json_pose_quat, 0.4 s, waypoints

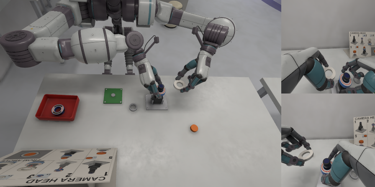R 645 227 126, 12 58 -80, 99 -16 3, 41, tips 22 16 153, 21 100 155, 9 55 81. L 655 320 182, 8 -55 -83, -99 -10 -3, 30, tips 21 -23 153, 22 -93 155, 9 -56 79. Camera 1071 64 720, -56 10 -83, 6 100 8
{"right": {"position": [0.645, 0.227, 0.126], "rotation": [0.192, -0.720, -0.619, -0.249], "gripper": 0.041, "thumb": [0.022, 0.016, 0.153], "index": [0.021, 0.100, 0.155], "middle": [0.009, 0.055, 0.081]}, "left": {"position": [0.655, 0.320, 0.182], "rotation": [0.182, 0.709, -0.644, 0.223], "gripper": 0.030, "thumb": [0.021, -0.023, 0.153], "index": [0.022, -0.093, 0.155], "middle": [0.009, -0.056, 0.079]}}

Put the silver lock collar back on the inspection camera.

{"right": {"position": [0.644, 0.222, 0.133], "gripper": 0.044, "thumb": [0.022, 0.014, 0.153], "index": [0.021, 0.102, 0.155], "middle": [0.009, 0.055, 0.092]}, "left": {"position": [0.654, 0.320, 0.182], "gripper": 0.015, "thumb": [0.023, -0.040, 0.150], "index": [0.024, -0.075, 0.152], "middle": [0.009, -0.055, 0.079]}}
